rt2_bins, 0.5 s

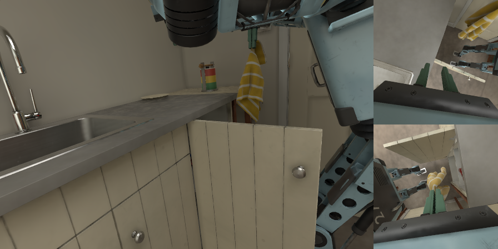R 310 -54 1131, 1 19 -98, 100 -9 -1, 3. L 475 227 1164, 5 -40 -92, -100 -8 -2, 30. Base. Camera 99 819 1064, 53 -80 -26, -85 -52 -12

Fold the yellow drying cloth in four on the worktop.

0 128 128 128 128 128 128 243 126 110 99 153 129 102 185 128 128 128
